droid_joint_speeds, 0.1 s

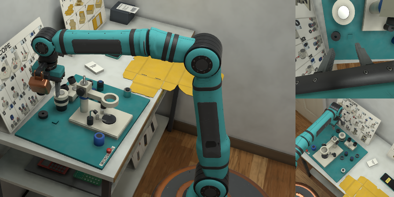R joints 1 9 92 0 79 -90, 747 -9 150, 0 0 -100, -100 0 0, 51. Camera 249 1182 1158, 8 -78 -62, -98 -18 10

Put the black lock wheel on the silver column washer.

[0.02, 0.12, 0.14, 0.00, -0.28, -0.05, 0.53]
